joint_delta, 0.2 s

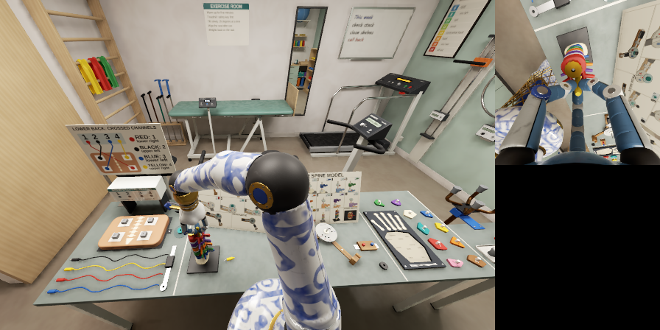R joints -19 22 25 105 -11 54 99, 404 278 268, 1 1 -100, 63 -77 0, 5, tips 0 -10 146, 10 5 146, -9 5 146. Torso joints 575. Base. Camera 26 139 852, 78 -12 -61, -15 -99 0

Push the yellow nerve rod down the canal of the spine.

R499503499502498495501505t500517490i478486483m523488483
